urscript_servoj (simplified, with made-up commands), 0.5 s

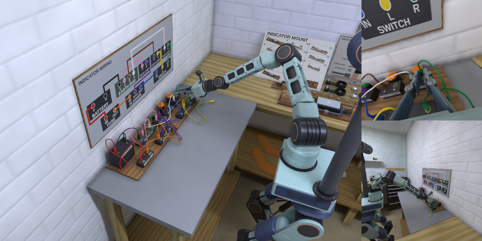R joints 68 62 49 96 -19 -12 -34, 706 -308 77, 87 -5 -48, -6 -100 0, 11. Torso joints 341. Base. Camera 147 967 1009, 31 -71 -63, -92 -40 0
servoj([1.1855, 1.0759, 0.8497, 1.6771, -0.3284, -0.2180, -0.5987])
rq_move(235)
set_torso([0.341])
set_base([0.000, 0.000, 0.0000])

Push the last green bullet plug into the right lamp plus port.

servoj([1.1911, 1.0517, 0.8447, 1.6958, -0.3181, -0.2064, -0.5916])
rq_move(255)
set_base([0.000, 0.000, 0.0003])
